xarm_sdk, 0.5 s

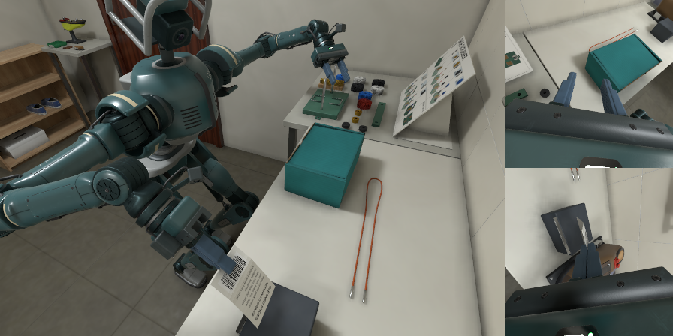R 475 -426 187, 80 3 -61, 60 2 80, 0. L 475 310 218, 61 -57 -56, -69 -73 0, 42. Base. Camera 634 -601 582, -38 67 -64, 89 46 -4
right.set_servo_cartesian([475.3, -426.5, 187.1, 127.2, -0.2, 92.1])
right.set_gripper_position(0)
left.set_servo_cartesian([475.0, 309.8, 218.3, -179.8, -56.3, -43.5])
left.set_gripper_position(326)
base.move(0.0, 0.0, 0.0)

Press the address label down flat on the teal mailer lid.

right.set_servo_cartesian([474.9, -414.9, 191.1, 127.2, -0.2, 92.1])
left.set_servo_cartesian([475.2, 309.7, 218.2, -179.7, -56.1, -43.5])
